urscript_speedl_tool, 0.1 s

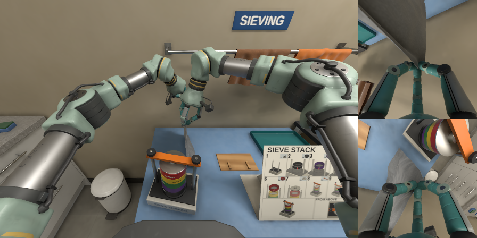R 27 330 429, -24 97 -9, -97 -24 -3, 1, tips 0 -10 144, 7 4 143, -7 5 143. L 29 307 628, 41 74 53, -90 43 10, 0, tips 0 10 145, 5 -4 145, -5 -3 144. Base. Head 0 36. Camera 1422, 0 59 81, 100 0 0

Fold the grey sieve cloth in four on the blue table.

speedl(in_tool([-0.012, 0.098, 0.116, -0.06, 0.04, 0.01]), a=5) # right
rq_move(255) # right
set_thumb([0.000, 0.000, 0.000]) # right
set_index([0.000, 0.000, 0.000]) # right
set_middle([0.000, 0.000, 0.000]) # right
speedl(in_tool([0.026, 0.154, 0.015, 0.00, 0.00, 0.00]), a=5) # left
rq_move(255) # left
set_thumb([0.000, 0.000, 0.000]) # left
set_index([0.000, 0.000, 0.000]) # left
set_middle([0.000, 0.000, 0.000]) # left
set_base([0.000, 0.000, 0.00])
set_head([0.00, 0.00])
